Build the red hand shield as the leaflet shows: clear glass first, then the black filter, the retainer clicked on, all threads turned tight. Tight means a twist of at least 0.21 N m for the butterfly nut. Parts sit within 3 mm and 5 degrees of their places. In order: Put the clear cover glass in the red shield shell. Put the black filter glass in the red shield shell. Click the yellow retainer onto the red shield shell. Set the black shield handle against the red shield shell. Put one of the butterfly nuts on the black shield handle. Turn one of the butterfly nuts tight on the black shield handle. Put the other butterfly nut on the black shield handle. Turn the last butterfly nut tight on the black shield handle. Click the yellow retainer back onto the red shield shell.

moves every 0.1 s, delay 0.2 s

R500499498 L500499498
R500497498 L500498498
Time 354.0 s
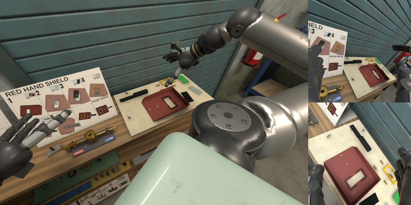C547 R516575376439573532507465594126t500425645i523574647m500574647r477574647e614540304 L426567299517507598590459487126t500576645i523426647m500426647r477426647e382582161 E447546

R500493499e500494501 L501493499e500494500
R501487499e500487500 L501487499e500488500
R501481499e500481500 L500481498e500482500
R500477498e500480501 L500477498e499479500
R500472498e499478502 L500472498e498475502
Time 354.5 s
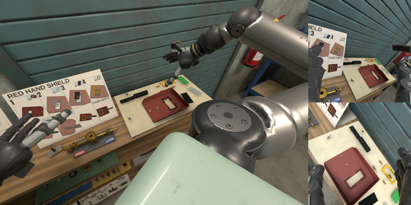C547 R516575376439573532507466594126t500425645i523574647m500574647r477574647e614541304 L426567299517507598590459487126t500576645i523426647m500426647r477426647e382583161 E447546

R500476498e500479501 L500476499e499478501
R500477498e500478501 L500478499e500479500
R500478498e500478500 L501479498e501479500
R501478499e500478500 L501478498e500479500
R501478499e500479500 L500478498e500479500
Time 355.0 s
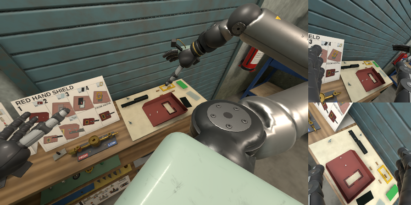C547 R516573376439573532507465594126t500425645i523574647m500574647r477574647e614541304 L426566299517507598590459487126t500576645i523426647m500426647r477426647e382583161 E447546

R500478498e500480501 L500478498e500479500
R500478498e500479501 L500478498e500479500
R500479498e500479500 L501479499e500480500
R500478498e500479500 L501478499e500479500
R500478498e500478500 L500478498e500478500
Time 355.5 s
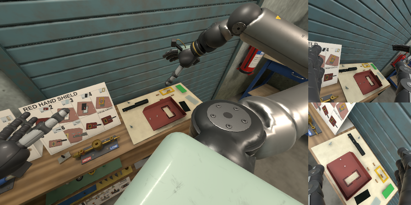C547 R516573376439573532507466594126t500425645i523574647m500574647r477574647e614541304 L426565299517507598590459487126t500576645i523426647m500426647r477426647e382583161 E447546

R501479499e500479501 L500479498e500479499
R501478499e500479501 L500479498e500479500
R500478498e500479501 L500479498e500480500
R500482498e500481500 L500482498e501482499
R500488498e500485500 L501488498e502487499
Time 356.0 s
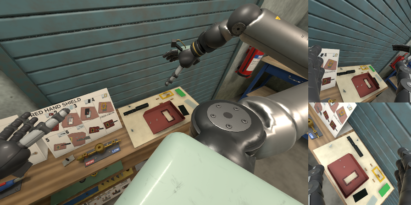C547 R516573376439573532507465594126t500425645i523574647m500574647r477574647e614541304 L426566299517507598590459487126t500576645i523426647m500426647r477426647e382583161 E447546

Re500492500 Le502494499
hold
hold
hold
hold
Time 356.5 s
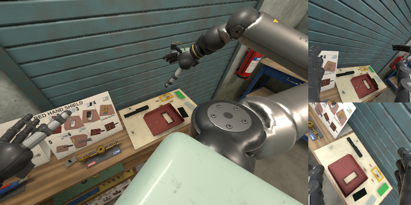C547 R516575376439573532507466594126t500425645i523574647m500574647r477574647e614540304 L426568299517507598590459487126t500576645i523426647m500426647r477426647e382583161 E447546

hold
R500499499501499500500
R497502499502498499500
R493506500503495497500
R489510500504492495500e494500516
R485513501506490493500e493502521
R482517501508487492500e489503525 L500499499
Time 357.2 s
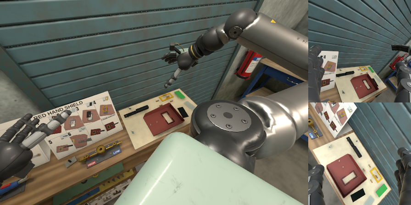C546 R514577377439573531503463593126t500425645i523574647m500574647r477574647e613540306 L426567299517507598590459487126t500576645i523426647m500426647r477426647e382583161 E447546

R479521500509484491500e487503528
R476525498510482489500e484502532
R473528496511480488500e482502534
R470531494512477488500e477505536
R468534492513473487500e474507538
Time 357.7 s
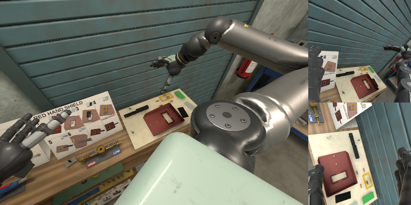C547 R504588377444578527473452583126t500425645i523574647m500574647r477574647e607541319 L426567299517507598590459487126t500576645i523426647m500426647r477426647e382583161 E447546

R467536488514471486500e470509539
R466538484516469486500e467511538
R466538480516467486500e462513537
R466538477516465486500
R466540473516463486500
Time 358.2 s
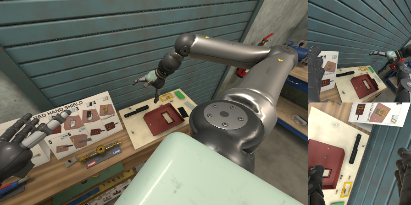C547 R486607373452585521427448544126t500425645i523574647m500574647r477574647e593545339 L426567299517507598590459487126t500576645i523426647m500426647r477426647e382583161 E447546

R467539470516462487500
R469537466517462488500
R472535463517461489500e452519521
R473532461516461490500
R475529460515462491500
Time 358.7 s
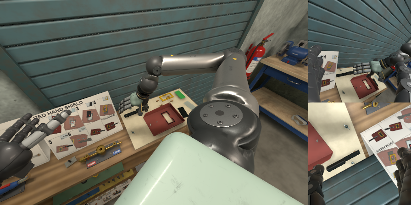C547 R469629358461590518410467471126t500425645i523574647m500574647r477574647e570555356 L426567299517507598590459487126t500576645i523426647m500426647r477426647e383582161 E447546

R477528458515462491500
R479524459515463493500
R482520461513466494500
R485518461512468495500
R487515463512471497500
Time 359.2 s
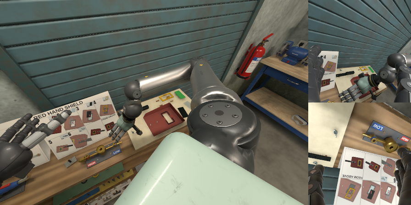C547 R455645337463591518451497413126t500425645i523574647m500574647r477574647e545567362 L427567299517507598590459487126t500576645i523426647m500426647r477426647e383582161 E447546

R489512466511474498500
R491509470509477498500
R492507474507480498500
R494505479506484499500
R496504484505488500500
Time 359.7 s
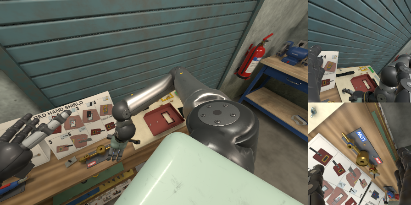C547 R448653319460590517502519402126t500425645i523574647m500574647r477574647e527576361 L427567299517507598590459487126t500576645i523426647m500426647r477426647e383582161 E447546

R499502488503493500500
R500500494502496500500
hold
R500499499500500500500
hold
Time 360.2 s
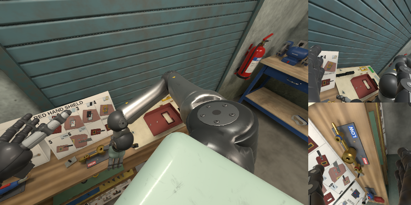C547 R446655311458589516521527406126t500425645i523574647m500574647r477574647e520579359 L427567299517507598590459487126t500576645i523426647m500426647r477426647e383582161 E447546

hold
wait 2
R502499499
R502498499
hold
hold
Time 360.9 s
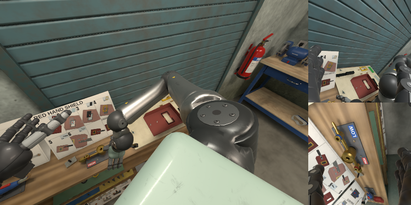C547 R446655311458589516521527406126t500425645i523574647m500574647r477574647e520579359 L427567299517507598590459487126t500576645i523426647m500426647r477426647e383582161 E447546

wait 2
L501499500500500499500
L500498500500499497500
L499498501500498495500
L499497501500498492500
L498496502500497489500
L497496503500497487500e503509505
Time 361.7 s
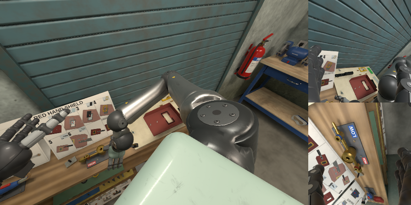C547 R446655311458589516521527406126t500425645i523574647m500574647r477574647e520579359 L426567299516506599589455488126t500576645i523426647m500426647r477426647e383583161 E447546

L497496504500496484500e503512506
L495495504501495481500e504512506
L494494504501495479500e504513506
L493494504501495476500e505514507
L491494504501494474500e506515508
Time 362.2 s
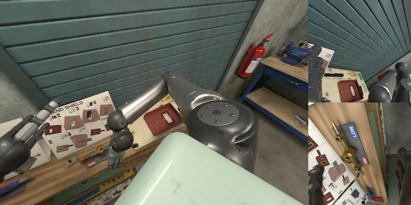C547 R446655311458589516521527406126t500425645i523574647m500574647r477574647e520579359 L424565301511502599574433494126t500576645i523426647m500426647r477426647e384587163 E447546

L489494504502493472500e507517508
L487495503502493470500e509518508
L486496503503493467500e510519508
L484497502504492465500e511519509
L483498501505491463500e512520509
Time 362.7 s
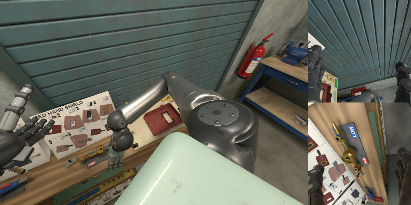C547 R446655311458589516521527406126t500425645i523574647m500574647r477574647e520579359 L417562304500498600532405498126t500576645i523426647m500426647r477426647e388595167 E447546

R501499499 L481499500506491461500e514521509
L478501499507491459500e517522509
L477504497507491457500e518523508
L476507495509490456500e519522508
L474510494510489455500e520522507
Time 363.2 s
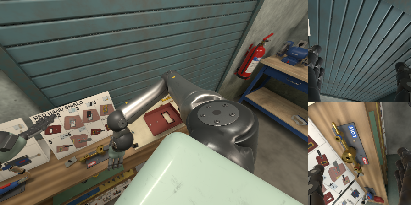C547 R446655311458589516521527406126t500425645i523574647m500574647r477574647e520579359 L406562304481495598463408488126t500576645i523426647m500426647r477426647e395606171 E447546

L473513492511488454500e522522508
L473516490512487454500e524522507
L473520488514486453500
L473523486515485454500
L474526483515483454500
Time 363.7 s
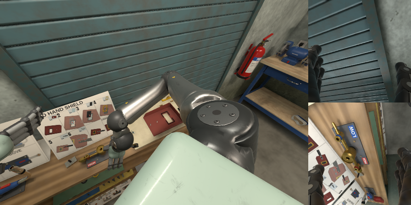C547 R446655311458589516521527406126t500425645i523574647m500574647r477574647e520579359 L391568301460503592412470463126t500576645i523426647m500426647r477426647e406618174 E447546

L475530481516482454500e527517505
L477533479517481455500e527515503
L479536477517479456500e528515503
L482538475517478457500e529514504
L485540474517477459500e529512503
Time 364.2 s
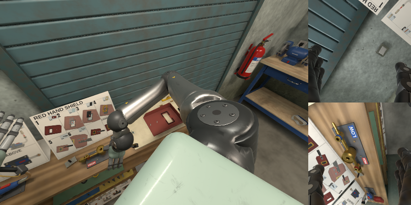C547 R446655311458589516521527406126t500425645i523574647m500574647r477574647e520579359 L376584292443520579439555442126t500576645i523426647m500426647r477426647e421628176 E447546

L489540473516476461500e527510502
L492542471516475462500e527508501
L494542471515474465500e526507500
L497542471514474467500e524506500
L501541470513473468500e523505500
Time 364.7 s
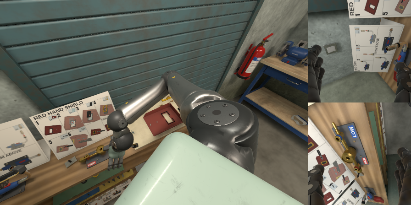C547 R446655311458589516521527406126t500425645i523574647m500574647r477574647e520579359 L368607278437545563522588458126t500576645i523426647m500426647r477426647e438635177 E447546

L503539470512473471500
L506538472511473473500
L508535472510474475500
L510533473508475477500e521502501
L511531475507477479500e519501501
